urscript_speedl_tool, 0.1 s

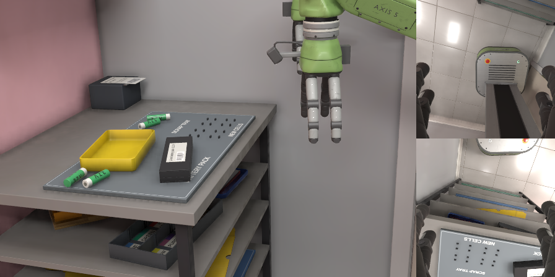R 210 249 1238, -1 100 0, -7 0 -100, 126, tips 18 -74 147, 18 74 147, -18 74 147, -18 -74 147. L 181 296 928, 0 100 0, 7 0 100, 126, tips 18 74 147, 18 -74 147, -18 -74 147, -18 74 147. Base. Camera 425, -2 32 95, 100 5 0

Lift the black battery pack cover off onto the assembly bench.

speedl(in_tool([-0.004, 0.004, 0.001, 0.00, 0.00, 0.00]), a=5) # right
rq_move(0) # right
set_thumb([0.000, 0.000, 0.000]) # right
set_index([0.000, 0.000, 0.000]) # right
set_middle([0.000, 0.000, 0.000]) # right
set_ring([0.000, 0.000, 0.000]) # right
speedl(in_tool([0.004, -0.004, 0.002, 0.00, 0.00, 0.00]), a=5) # left
rq_move(0) # left
set_thumb([0.000, 0.000, 0.000]) # left
set_index([0.000, 0.000, 0.000]) # left
set_middle([0.000, 0.000, 0.000]) # left
set_ring([0.000, 0.000, 0.000]) # left
set_base([0.154, 0.098, -0.13])
